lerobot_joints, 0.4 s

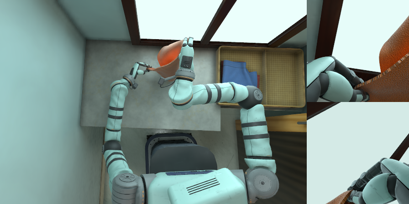R joints 90 22 -52 102 38 -134 116, 577 4 1235, 81 -20 -55, 54 -11 84, 0, tips 13 32 105, 18 41 105, 4 38 105. L joints 26 22 -6 87 82 -51 37, 585 140 867, 13 -88 -45, -99 -11 -6, 0, tips 11 -31 105, 18 -42 106, 4 -40 106. Torso joints 241. Base. Camera 280 139 1989, 11 -1 -99, -5 -100 0
{"right_j1.pos": 90.0, "right_j2.pos": 22.3, "right_j3.pos": -52.3, "right_j4.pos": 101.7, "right_j5.pos": 37.5, "right_j6.pos": -134.3, "right_j7.pos": 116.2, "right_grip.pos": 0, "right_thumb_x.pos": 13.2, "right_thumb_y.pos": 31.7, "right_thumb_z.pos": 104.7, "right_index_x.pos": 17.8, "right_index_y.pos": 40.9, "right_index_z.pos": 105.1, "right_middle_x.pos": 3.7, "right_middle_y.pos": 37.8, "right_middle_z.pos": 105.2, "left_j1.pos": 25.9, "left_j2.pos": 21.5, "left_j3.pos": -5.5, "left_j4.pos": 86.6, "left_j5.pos": 81.5, "left_j6.pos": -50.6, "left_j7.pos": 36.6, "left_grip.pos": 0, "left_thumb_x.pos": 11.4, "left_thumb_y.pos": -30.8, "left_thumb_z.pos": 105.4, "left_index_x.pos": 18.0, "left_index_y.pos": -42.2, "left_index_z.pos": 105.5, "left_middle_x.pos": 3.6, "left_middle_y.pos": -39.8, "left_middle_z.pos": 106.1, "t1.pos": 241.3, "forward.pos": 0.0, "left.pos": 0.0, "turn_left.pos": 0.0}

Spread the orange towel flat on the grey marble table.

{"right_j1.pos": 84.3, "right_j2.pos": 28.4, "right_j3.pos": -48.0, "right_j4.pos": 109.3, "right_j5.pos": 41.8, "right_j6.pos": -134.1, "right_j7.pos": 113.1, "right_grip.pos": 0, "right_thumb_x.pos": 17.1, "right_thumb_y.pos": 66.2, "right_thumb_z.pos": 85.2, "right_index_x.pos": 14.8, "right_index_y.pos": 18.0, "right_index_z.pos": 91.5, "right_middle_x.pos": 4.6, "right_middle_y.pos": 26.3, "right_middle_z.pos": 98.3, "left_j1.pos": 27.1, "left_j2.pos": 25.8, "left_j3.pos": -5.6, "left_j4.pos": 91.9, "left_j5.pos": 72.2, "left_j6.pos": -53.6, "left_j7.pos": 42.8, "left_grip.pos": 0, "left_thumb_x.pos": 17.6, "left_thumb_y.pos": -69.2, "left_thumb_z.pos": 83.8, "left_index_x.pos": 15.0, "left_index_y.pos": -18.0, "left_index_z.pos": 91.8, "left_middle_x.pos": 4.6, "left_middle_y.pos": -26.9, "left_middle_z.pos": 98.1, "t1.pos": 242.4, "forward.pos": 0.0, "left.pos": -0.2, "turn_left.pos": 0.0}
